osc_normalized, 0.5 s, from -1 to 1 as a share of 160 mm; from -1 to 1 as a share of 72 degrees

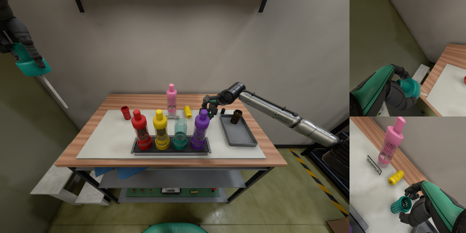R 608 -182 101, 1 1 -100, 96 28 1, 46, tips 15 17 124, 23 78 126, 6 77 125, -10 41 66, -21 39 59. L 464 397 419, 0 -1 -100, -41 -91 1, 50, tips 15 -14 124, 24 -78 125, 7 -80 125, -10 -43 56, -22 -42 51. Base. Head 0 38. Camera 118 0 521, 74 0 -67, 0 -100 0

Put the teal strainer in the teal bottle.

[0.000, 0.000, 0.000, 0.000, 0.000, 0.000, 0.54, 0.001, -0.006, 0.001, 0.000, -0.044, 0.000, 0.000, -0.037, 0.001, 0.000, -0.008, -0.001, 0.000, 0.000, 0.000, 0.000, 0.000, 0.000, 0.000, 0.000, 0.000, 0.27, 0.000, 0.000, 0.000, 0.000, 0.000, 0.000, 0.000, 0.000, 0.000, 0.000, 0.000, 0.000, 0.000, 0.000, 0.000, 0.000, 0.000, 0.000, 0.000, 0.000]
